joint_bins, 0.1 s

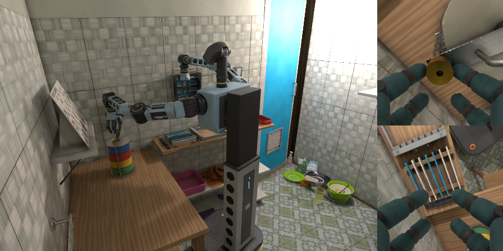R joints 118 19 -85 91 -63 103 113, 404 -20 450, 0 0 -100, -80 60 1, 22, tips 19 -19 131, 19 19 131, -19 19 131, -19 -19 131. L joints 77 45 -55 47 66 -101 -59, 579 457 256, -1 0 -100, -56 83 0, 24, tips 18 20 131, 19 -21 132, -19 -20 131, -19 20 131. Torso joints 756. Base. Camera -806 987 817, 71 -60 -37, -66 -75 -5

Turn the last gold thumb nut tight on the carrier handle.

128 128 128 128 128 128 128 51 128 128 128 128 128 128 128 128 128 128 128 128 129 127 127 127 128 128 119 18 128 126 126 128 133 126 128 133 125 128 124 126 128 128 128 128
